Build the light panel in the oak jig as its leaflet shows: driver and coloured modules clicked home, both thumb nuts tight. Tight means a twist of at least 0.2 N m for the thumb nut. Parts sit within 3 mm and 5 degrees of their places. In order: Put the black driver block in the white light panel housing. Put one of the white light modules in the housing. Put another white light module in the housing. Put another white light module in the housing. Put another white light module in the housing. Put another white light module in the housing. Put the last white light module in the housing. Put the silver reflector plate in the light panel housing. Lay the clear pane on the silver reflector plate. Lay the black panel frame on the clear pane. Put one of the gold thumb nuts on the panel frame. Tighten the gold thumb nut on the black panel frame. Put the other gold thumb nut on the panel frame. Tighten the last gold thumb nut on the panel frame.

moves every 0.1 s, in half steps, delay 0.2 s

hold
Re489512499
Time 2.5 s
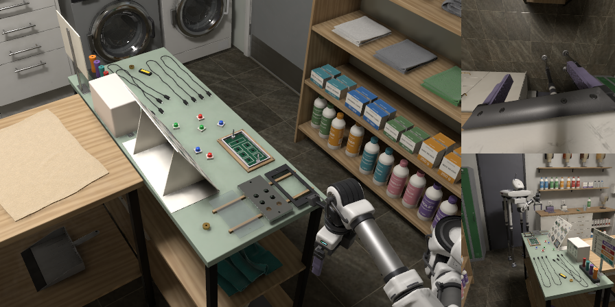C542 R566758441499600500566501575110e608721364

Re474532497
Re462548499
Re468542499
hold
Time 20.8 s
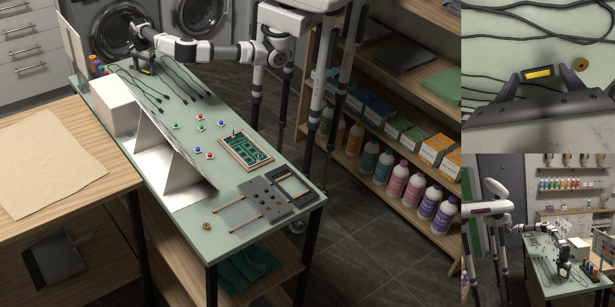C542 R404818741500600500414500551080e461747672

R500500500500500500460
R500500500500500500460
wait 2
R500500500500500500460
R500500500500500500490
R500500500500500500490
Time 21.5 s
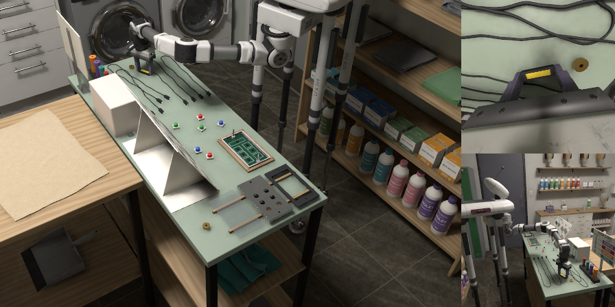C542 R404818741500600500414500551064e461747672

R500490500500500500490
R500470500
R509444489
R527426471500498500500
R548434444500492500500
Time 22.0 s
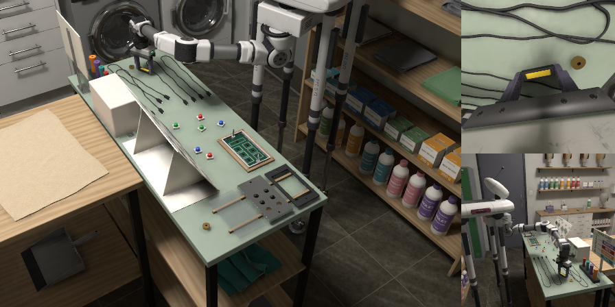C542 R404814741500600500414500551063e461746672

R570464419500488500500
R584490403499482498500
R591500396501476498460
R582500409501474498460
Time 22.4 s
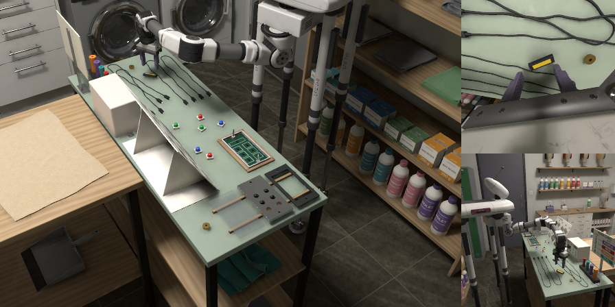C542 R415804729499600500411499546054e466737659

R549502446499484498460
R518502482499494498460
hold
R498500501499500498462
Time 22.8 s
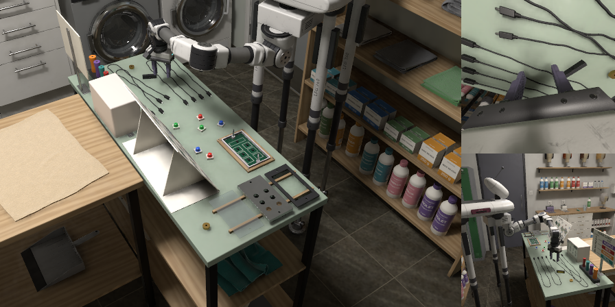C542 R428804714499600500406499533045e478733640

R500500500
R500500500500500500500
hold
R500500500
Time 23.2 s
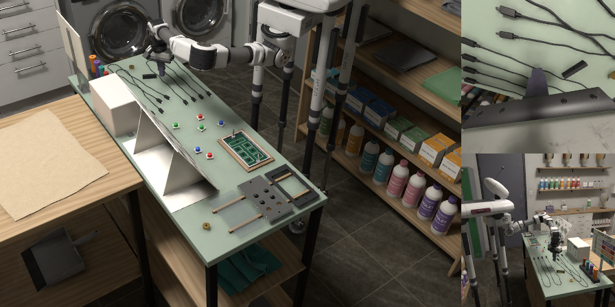C542 R428804714500600500406500533000e478733640

R495500504492494502540
R485500513477484507540
R472500525459472508540
R461500538445462510540e437482639
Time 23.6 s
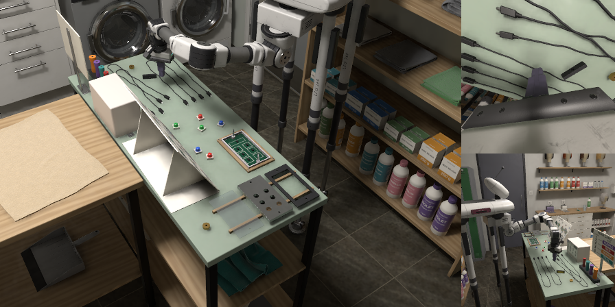C542 R427804715499600497405500530000e477733641

R452498549436458508540e432504674
R448496557433458505540
R450496563440462501540
R454504563454472499530
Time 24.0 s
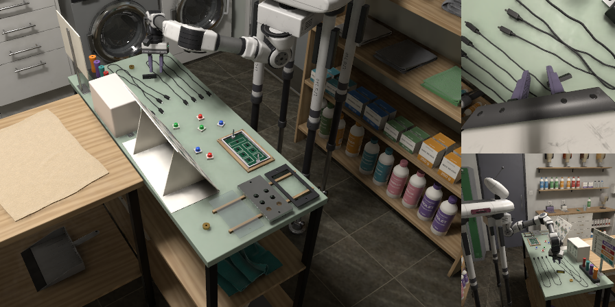C542 R419804723500591459400501504041e466729666

R465516550473482500500
R477528530
R489526512496498501500
hold
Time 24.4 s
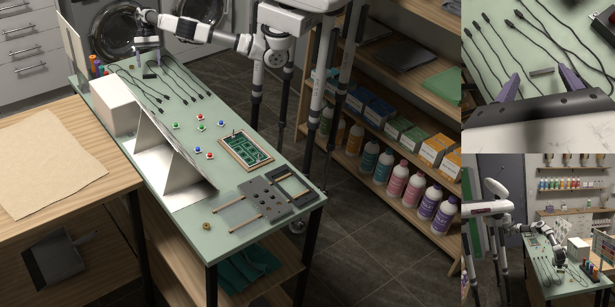C542 R411805734510577437401500485078e461739701

R498504501
hold
hold
R501516496
R502528491500498500500
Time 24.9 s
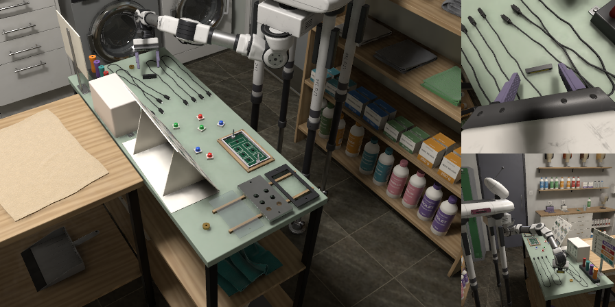C542 R410807735510576436401500485078e461743705

R502536485
R501530483
R502524485
R503518489
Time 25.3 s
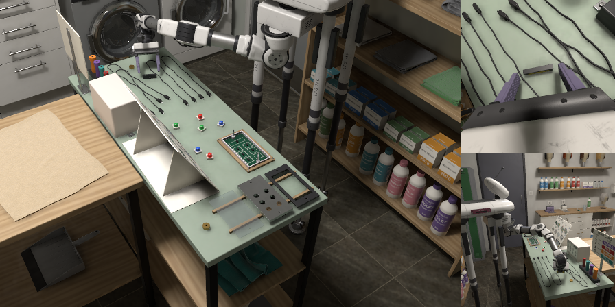C542 R410813733510576436401500484078e460745703

R502510493
hold
R500500500
hold
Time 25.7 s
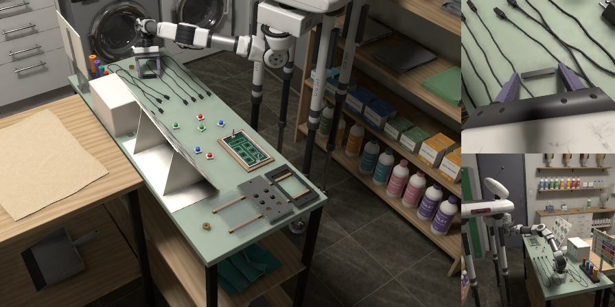C542 R410816731510576436401500484078e460746701

hold
R500500500500500500460
R500500500500500500460
R500500500500500500460
hold
R500500500500500500460
R500500500500500500490
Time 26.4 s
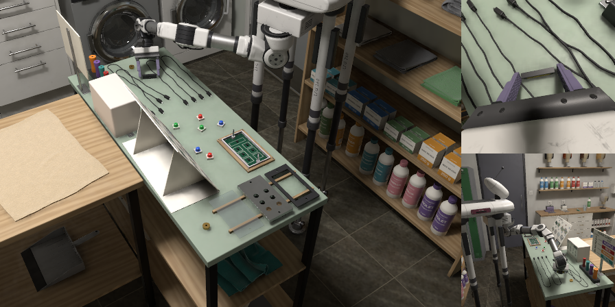C542 R410816731510576436401500484065e460746701

R500494500500500500490
R500484500502500499490
R500480500506500500500
R500486500513502502500
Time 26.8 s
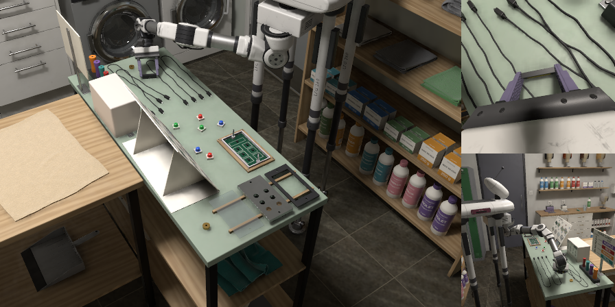C542 R410815731510576436401500484063e460746701

R498492501524506503500
R498492501537510504500
R499494502545512504500
R497494503549514504500
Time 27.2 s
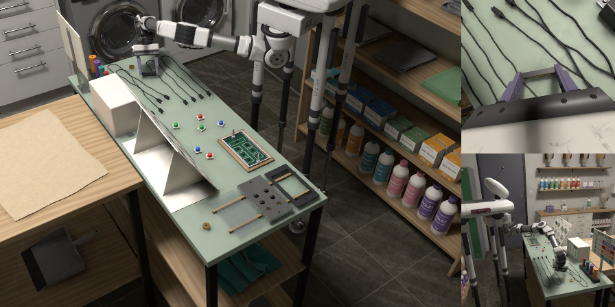C542 R410812731507584446401500487063e460742695

R497496505551514504500
R495496504552512501500
R495500504552512499500
R493502504552514499500
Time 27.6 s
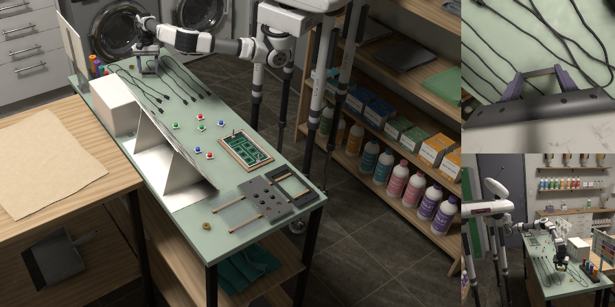C542 R410812732501597476400500497063e462738676

R495502506551514498500
R495502506551514498500
R497502503551514496500
R497504503553514495500
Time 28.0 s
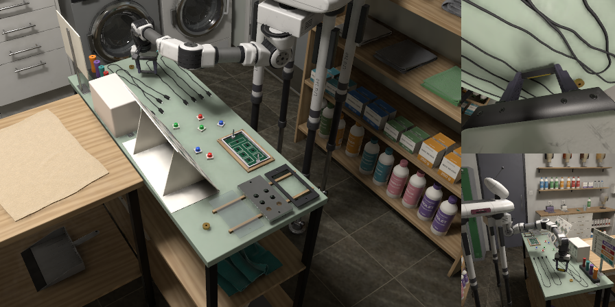C542 R408812732501599512400501507063e465744658

R497504503550514494500
R497506503550512492500
R498504501543512492500
R498506501533510492500
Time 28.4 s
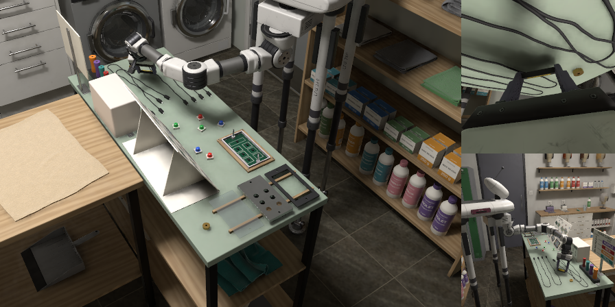C542 R408813733508589545402500518063e470758646

R500506500522506496500
R501510502512502497500
R500514500
R501514502
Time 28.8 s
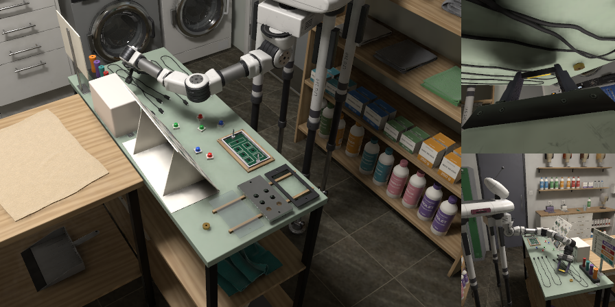C542 R408814733515577562403500523063e472770644

R500512500
R500506500
hold
hold
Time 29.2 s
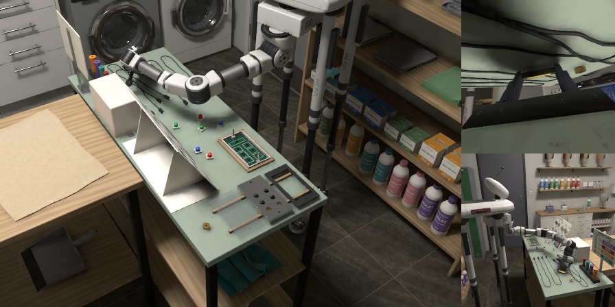C542 R408817733515576563403501523063e473772644

R500500500500500500517
hold
hold
hold
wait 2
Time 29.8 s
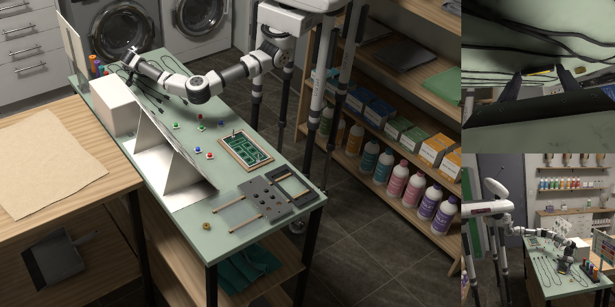C542 R408817733515576563403500523077e473772644

R500496500
R499484496
R497470490498502501500
R497470490488500503500
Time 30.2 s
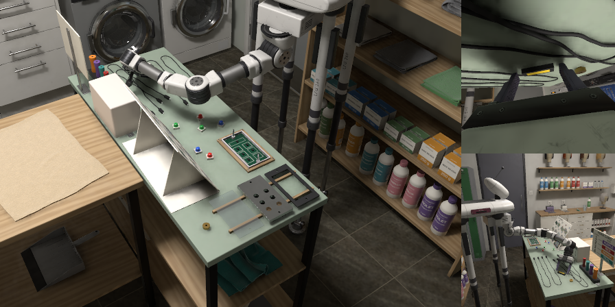C542 R408817733515576563403501523080e473772644

R499476496475500507500
R502486501457500510500
R503492503443502512500
R501496504437500514500
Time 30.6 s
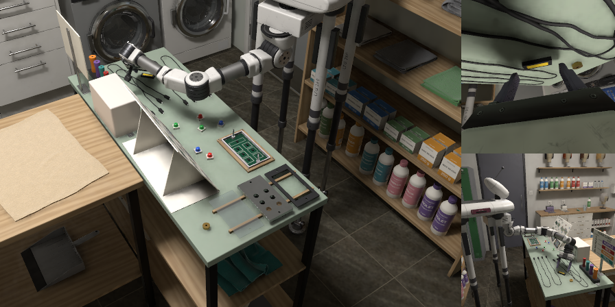C542 R407811732513581556403500523080e472766644

R501496504437500514500
R502496506448500513500
R503496510459502510500
R502498506476500505500
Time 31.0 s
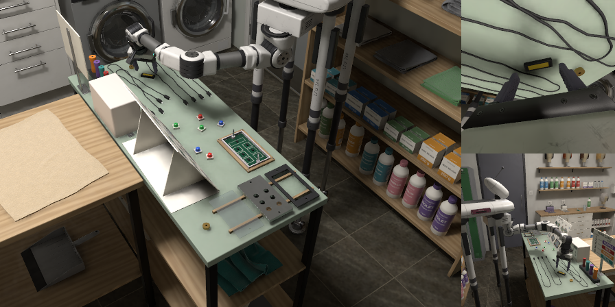C542 R408810732505598519403500523080e466748655

R501500502490500503500
hold
hold
hold
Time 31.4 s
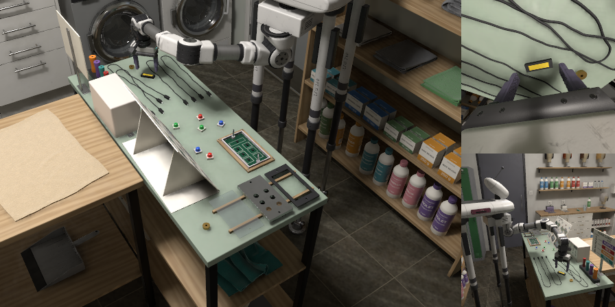C542 R408809734500600500403500523080e464742663

R499512502
R499526502500502500500
R499534502
R499534502
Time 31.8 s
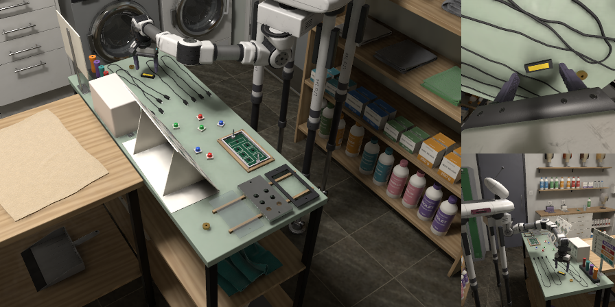C542 R408811734500600500403500524080e464743663

R501528502
R500524500
hold
R500504500
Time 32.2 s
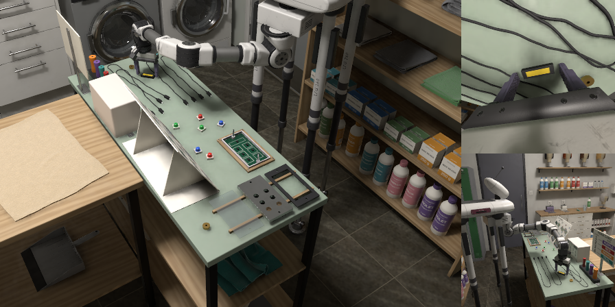C542 R408817734500600500403500524080e463746664

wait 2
R500500500
R500500500500500500460
R500500500500500500460
R500500500500500500460
hold
R500500500500500500460
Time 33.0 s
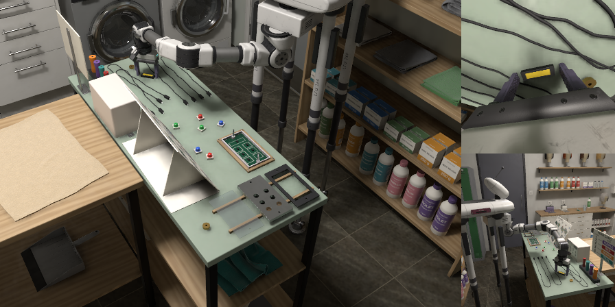C542 R408818734500600500403500524080e463747664

R500500500500500500460
R500500500500500500490
R500500500500500500490
R500490500500500500490
R500472500
R508448491
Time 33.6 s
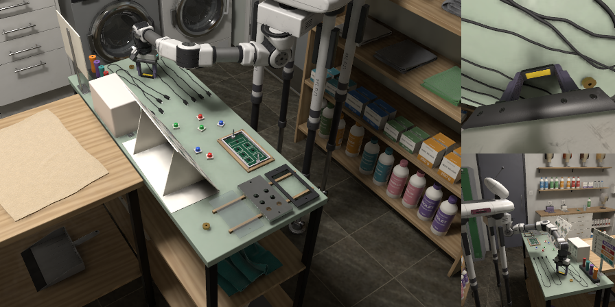C542 R408818734500600500403500524063e463747664

R522428475500498500500
R544434450500494500500
R566460427499492498500e546460416
R582488409499488498500e560466399
